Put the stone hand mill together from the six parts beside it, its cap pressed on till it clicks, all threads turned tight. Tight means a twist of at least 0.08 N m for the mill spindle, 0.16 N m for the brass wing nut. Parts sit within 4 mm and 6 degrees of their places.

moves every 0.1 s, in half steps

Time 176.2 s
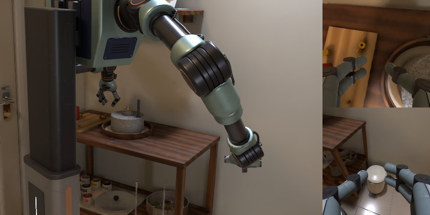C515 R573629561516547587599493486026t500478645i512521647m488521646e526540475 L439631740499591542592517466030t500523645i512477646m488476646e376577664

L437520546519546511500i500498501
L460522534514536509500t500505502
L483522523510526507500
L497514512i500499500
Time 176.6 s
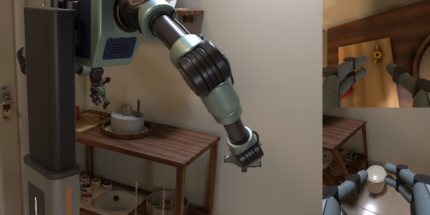C515 R573629561516547587599492486026t500478645i512521647m488521646e526540475 L428637749508585552575530440031t500525646i512477647m488477646e367571665

L499504502502504501500
hold
R498498499
hold
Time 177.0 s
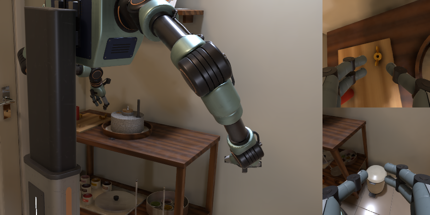C515 R573629561516547587599493486026t500478645i512521647m488521646e526540475 L428637750508585553573531439031t500525646i512476647m488477646e367571665

L498500499
L499504506493498501500
L501512516477496503500
L503518523463496505500
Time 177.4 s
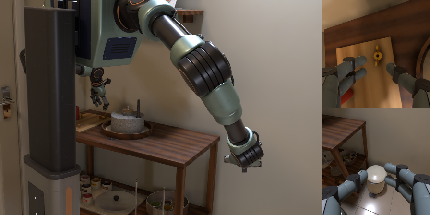C515 R573629561516547587599493486026t500478645i512521647m488521646e526540475 L428638751507587549574528439031t500525646i512476647m488477646e371572667

L503522528455496506500
L505524528454496505500
L506524525458496505500
L503526517469496505500
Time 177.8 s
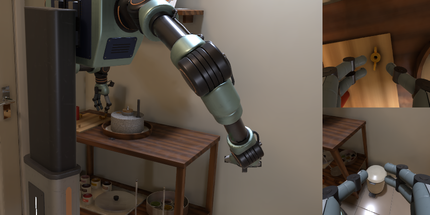C515 R573629561516547587599493486026t500478645i512521647m488521646e526540475 L429644756503598518575510435031t500525646i512476647m488477646e390573679

L500528513474498504500
L498528508481498502500
L498526504490498502500
L497524501
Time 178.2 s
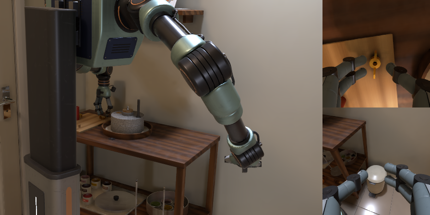C515 R573629561516547587599493486026t500478645i512521647m488521646e526540475 L430651758500600500576500435031t500525646i512476647m488477646e405568686

L496520498
L496514498
hold
hold
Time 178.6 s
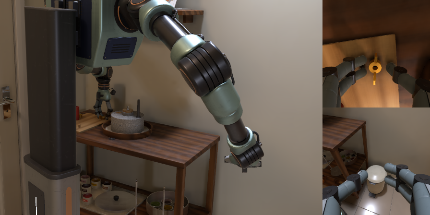C515 R573629561516547587599493486026t500478645i512521647m488521646e526540475 L430654758500600500576500435031t500525646i512476647m488477646e408567687

hold
Lt500494500i500505500m500504500
hold
Lt500494500i500505500m500505500
Lt500494500i500506500m500505500
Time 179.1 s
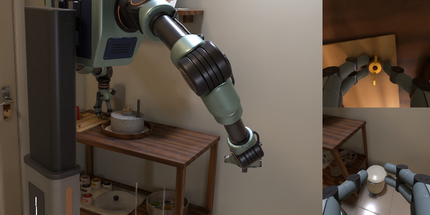C515 R573629561516547587599493486026t500478645i512521647m488521646e526540475 L430654758500600500576500435023t500520646i512480647m488480646e408568687

Lt500494500i500505500m500504500
Lt500494500i500506500m500505500
Lt500499500i500506500m500500501
Lt500496498i500503499m500502499
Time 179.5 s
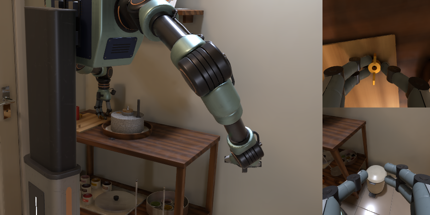C515 R573629561516547587599493486026t500478645i512521647m488521646e526540475 L430654758500600500576500435014t500516646i512485648m488483647e408567687

Lt500490495i500506497m500507497
Lt500487494i500507496m500509496
L499488497t500489496
L502468496m500509497
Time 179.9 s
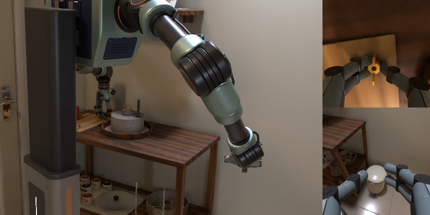C515 R573629561516547587599493486026t500478645i512521647m488521646e526540475 L430653758500600500576500435011t500514645i512487646m488483646e407568687

L509450486500504500500i500506498m500510497
L524436467500508500500
L539436450500512500500t500489496i500507498
L550442439498514499500t500487495m500512496
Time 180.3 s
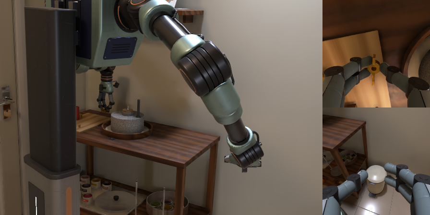C515 R573629561516547587599493486026t500478645i512521647m488521646e526540475 L435641752500600501572501431011t500513645i512487646m488483647e398572682

L557446434498514499500t500486494i500509497m500513495
L558448432498516499500
L558448432500516500500m500514495
L558448432500516500500
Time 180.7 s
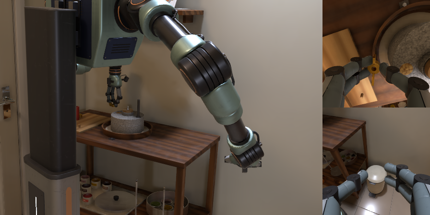C515 R573629561516547587599493486026t500478645i512521647m488521646e526540475 L448630738500600501564501423010t500513645i512488646m488483647e397577676

L559448430498516499500
L555450433498514499500
L553456437498516499500
L545478446498516499500
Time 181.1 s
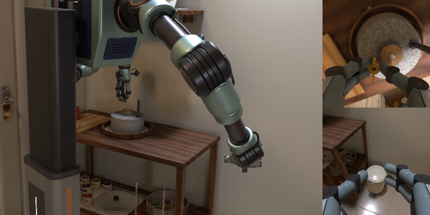C515 R573629561516547587599493486026t500478645i512521647m488521646e526540475 L460620723500600500554500416010t500513645i512488646m488483647e404581670

L531502461500514500500
L514520478500508500500
L503522495498504499500
L498512499
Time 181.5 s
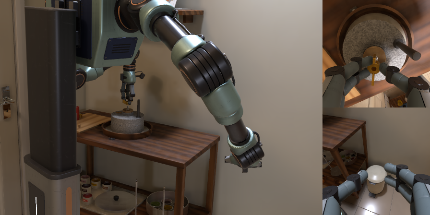C515 R573629561516547587599493486026t500478645i512521647m488521646e526540475 L465622717500600500548500412010t500513645i512488646m488483647e409584665

hold
hold
hold
hold
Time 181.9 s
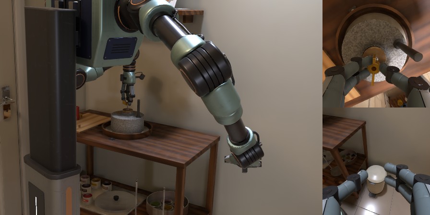C515 R573629561516547587599493486026t500478645i512521647m488521646e526540475 L465623717500600500548500412010t500513645i512488646m488483647e409584665

L500500500
L502500501
hold
L498500499
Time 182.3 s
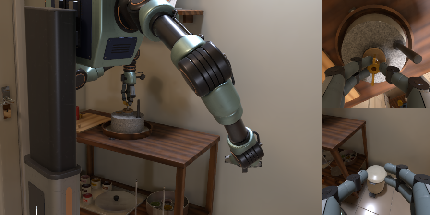C515 R573629561516547587599493486026t500478645i512521647m488521646e526540475 L466623718500600500548500412010t500513645i512488646m488483647e410584665

L498504499
L498508499
L498508499
L496508498
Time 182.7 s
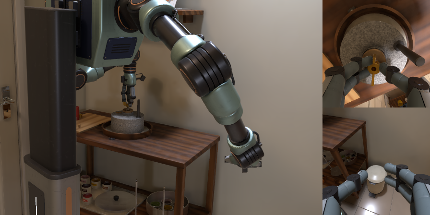C515 R573629561516547587599493486026t500478645i512521647m488521646e526540475 L466625718500600500548500412010t500513645i512488646m488483647e410585664

L496508498
L497510501
L499508502
L498506499i500508497m500515494
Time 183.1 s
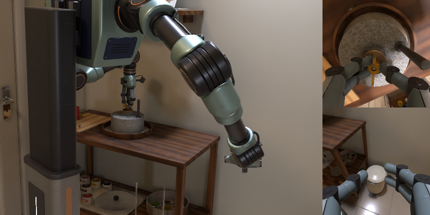C515 R573629561516547587599493486026t500478645i512521647m488521646e526540475 L466627718500600499548499412010t500513645i512488646m488483646e410585664

hold
hold
L498500499500536500500
L496500498500570500500
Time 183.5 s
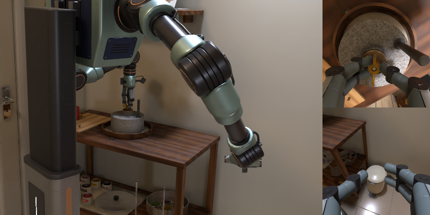C515 R573629561516547587599493486026t500478645i512521647m488521646e526540475 L465627717500600500531500405010t500513645i512488646m488483646e410585663

L496500498500582500500
L496500498500582500500
L496500498500584500500
L496500500500584500500
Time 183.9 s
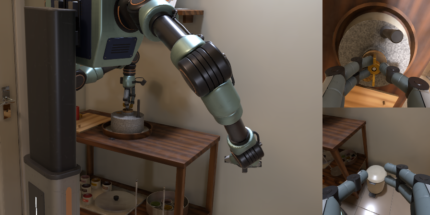C515 R573629561516547587599493486026t500478645i512521647m488521646e526540475 L465627717500600500470500404010t500513645i512488646m488484646e409585663

L496500500500582500500
L496500500500578500500
L496500500498550499500i500506498
L497500501
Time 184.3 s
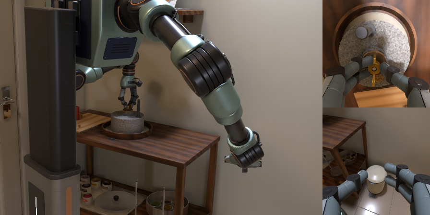C515 R573629561516547587599493486026t500478645i512521647m488521646e526540475 L464627717500600500432500427010t500513645i512488646m488484646e408585663

L497500501500502500500
hold
Lt500489495i500504498m500511496
Lt500496499i500502500m500504499
Lt500501500i500499500m500499500
Lt500502500i500498500m500498500
Lt500503500i500496500m500497500
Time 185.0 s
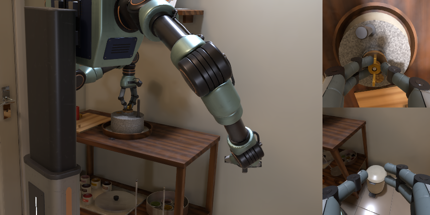C515 R573629561516547587599493486026t500478645i512521647m488521646e526540475 L465627717500600500432500427014t500516646i512488646m488482646e409585663

Lt500504500i500495500m500496500
Lt500514499i500485500m500488500
Lt500514499i500484500m500488500
L498498499t500511500m500492500
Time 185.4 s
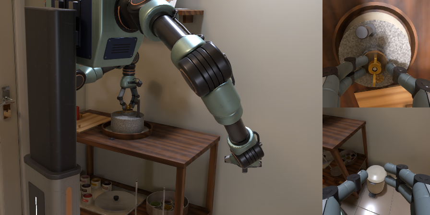C515 R573629561516547587599493486026t500478645i512521647m488521646e526540475 L464627717500600500432500427031t500524645i512478646m488475646e408585663

hold
L498498504
L497490525
L497484545i500500501
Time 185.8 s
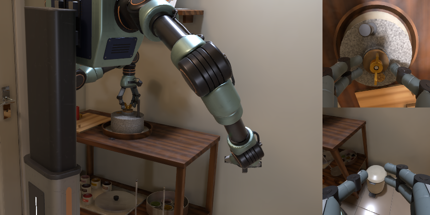C515 R573629561516547587599493486026t500478645i512521647m488521646e526540475 L465626719500600500432500427045t500532646i512469646m488470646e409584665

L504488548
L512496541
L525498527
L535498516t500497499
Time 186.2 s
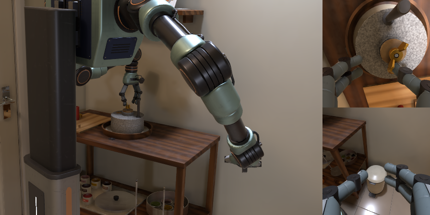C515 R573629561516547587599493486026t500478645i512521647m488521646e526540475 L467625728500600499432499427048t500535646i512469647m488470646e415581671

L538498500
L536498484t500495499
L526498468
L512498459t500497500
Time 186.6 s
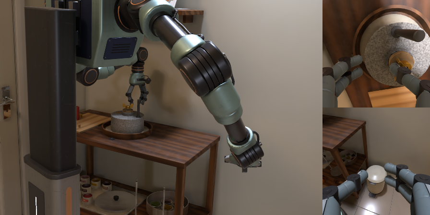C515 R573629561516547587599493486026t500478645i512521647m488521646e526540475 L475625726500600500431500427044t500530645i512469647m488470646e421581669

L493500457
L478500461t500501500
L466500473t500503500
L458500490t500504501
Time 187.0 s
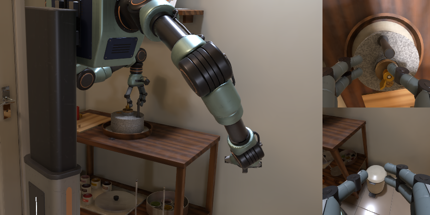C515 R573629561516547587599493486026t500478645i512521647m488521646e526540475 L472625718500600500431500427041t500527645i512469647m488470646e417585664

L458500509t500505501
L463500523t500505501
L475500535
L490500542
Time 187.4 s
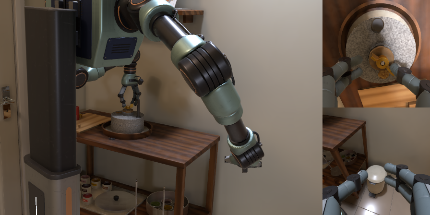C515 R573629561516547587599493486026t500478645i512521647m488521646e526540475 L465625721500600500432500427046t500532646i512469647m488470646e410583667

L507498538
L523498531
L534498518t500498500
L538500504t500496500
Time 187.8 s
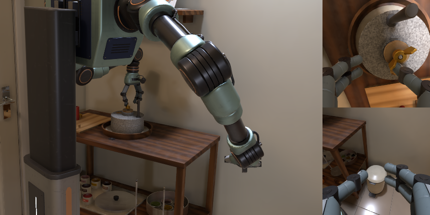C515 R573629561516547587599493486026t500478645i512521647m488521646e526540475 L468625728500600500432499427049t500536646i512469647m488470646e417581671

L535498485t500495499
L533500467t500494499
L517498459t500497499
L499498455
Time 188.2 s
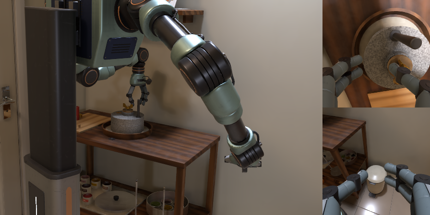C515 R573629561516547587599493486026t500478645i512521647m488521646e526540475 L475626725500600500431500427044t500530645i512469647m488470646e422582667

L480500462
L467500472t500502501
L458500490t500503501
L456502504t500504501
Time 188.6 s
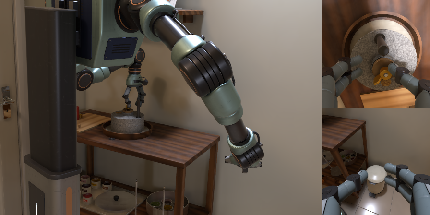C515 R573629561516547587599493486026t500478645i512521647m488521646e526540475 L470625718500600500431500427042t500529645i512469647m488470646e415585664

L462502520t500504501
L474500532t500504501
L489498539
L503498541
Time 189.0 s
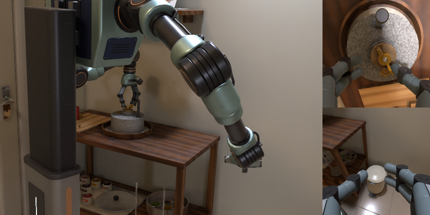C515 R573629561516547587599493486026t500478645i512521647m488521646e526540475 L465626724500600500432500427047t500534646i512469647m488470646e411583668

L520498533
L532498521t500498499
L540498505t500496499
L538498489t500495499
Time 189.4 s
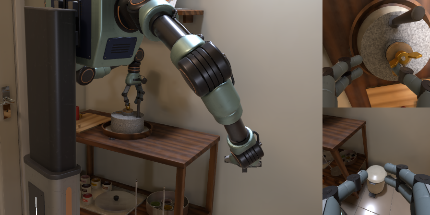C515 R573629561516547587599493486026t500478645i512521647m488521646e526540475 L470626729499600500432499427049t500536646i512469647m488470646e418580671

L533498471t500494499
L518498462t500497500
L500498456
L483500459t500501500
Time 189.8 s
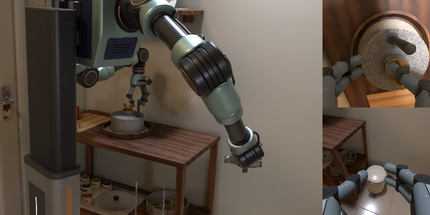C515 R573629561516547587599493486026t500478645i512521647m488521646e526540475 L475626723500600500431500427042t500529645i512469647m488470646e421583666

L470502471t500503500
L459502483
L457500502t500505501
L461500517
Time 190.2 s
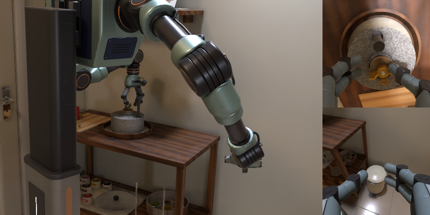C515 R573629561516547587599493486026t500478645i512521647m488521646e526540475 L468626718500600500432500427043t500530645i512469647m488470646e413585664

L472500531t500504501
L484500539
L501498540t500501500
L516498536
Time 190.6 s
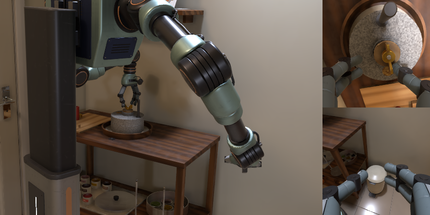C515 R573629561516547587599493486026t500478645i512521647m488521646e526540475 L465626726500600500432499427049t500535646i512469647m488470646e412582669

L529498522t500498499
L538498509t500496499
L537498491t500495499
L534498474t500494499
